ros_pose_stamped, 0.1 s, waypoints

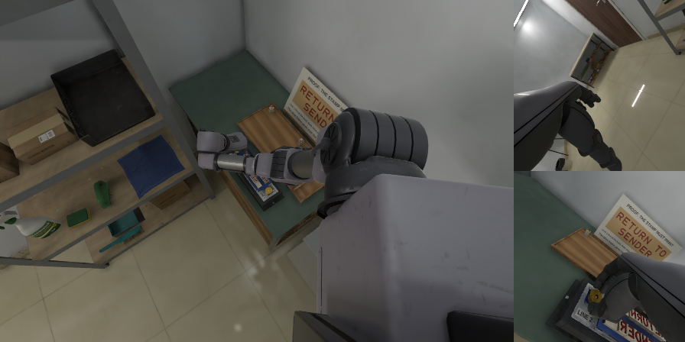R 313 -546 865, -3 -3 -100, -73 -68 4, 25, tips 15 26 124, 22 66 125, 5 66 126, -12 43 55, -28 40 51. L 277 281 933, -1 34 -94, -92 -37 -12, 96, tips 15 12 123, 26 -105 124, 5 -106 125, -16 -106 122, -40 -102 103. Base. Head -83 66. Camera 167 -59 1750, 5 -40 -91, -99 -12 0
right_pose: {position: {x: 0.3130, y: -0.5463, z: 0.8654}, orientation: {x: 0.917, y: -0.399, z: -0.008, w: 0.020}}
right_gripper: {position: 0.0249}
right_thumb: {thumb_x: 0.0155, thumb_y: 0.0262, thumb_z: 0.1245}
right_index: {index_x: 0.0222, index_y: 0.0663, index_z: 0.1251}
right_middle: {middle_x: 0.0050, middle_y: 0.0659, middle_z: 0.1259}
right_ring: {ring_x: -0.0118, ring_y: 0.0427, ring_z: 0.0555}
right_little: {little_x: -0.0277, little_y: 0.0398, little_z: 0.0507}
left_pose: {position: {x: 0.2767, y: 0.2808, z: 0.9327}, orientation: {x: -0.821, y: 0.544, z: 0.098, w: 0.141}}
left_gripper: {position: 0.0960}
left_thumb: {thumb_x: 0.0151, thumb_y: 0.0120, thumb_z: 0.1231}
left_index: {index_x: 0.0259, index_y: -0.1054, index_z: 0.1244}
left_middle: {middle_x: 0.0050, middle_y: -0.1062, middle_z: 0.1253}
left_ring: {ring_x: -0.0161, ring_y: -0.1062, ring_z: 0.1217}
left_little: {little_x: -0.0397, little_y: -0.1020, little_z: 0.1032}
base: {forward: 0.0000, left: 0.0000, turn_left: 0.000}
head: {pan: -1.449, tilt: 1.151}

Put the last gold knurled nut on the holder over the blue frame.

right_pose: {position: {x: 0.3122, y: -0.5452, z: 0.8667}, orientation: {x: 0.965, y: -0.263, z: -0.005, w: 0.019}}
right_gripper: {position: 0.0283}
right_thumb: {thumb_x: 0.0155, thumb_y: 0.0233, thumb_z: 0.1245}
right_index: {index_x: 0.0222, index_y: 0.0688, index_z: 0.1250}
right_middle: {middle_x: 0.0050, middle_y: 0.0687, middle_z: 0.1259}
right_ring: {ring_x: -0.0115, ring_y: 0.0419, ring_z: 0.0560}
right_little: {little_x: -0.0275, little_y: 0.0399, little_z: 0.0506}
left_pose: {position: {x: 0.2762, y: 0.2806, z: 0.9318}, orientation: {x: -0.821, y: 0.544, z: 0.098, w: 0.141}}
left_thumb: {thumb_x: 0.0150, thumb_y: 0.0120, thumb_z: 0.1231}
left_ring: {ring_x: -0.0161, ring_y: -0.1064, ring_z: 0.1217}
base: {forward: 0.0001, left: 0.0001, turn_left: 0.000}
head: {pan: -1.442, tilt: 1.150}
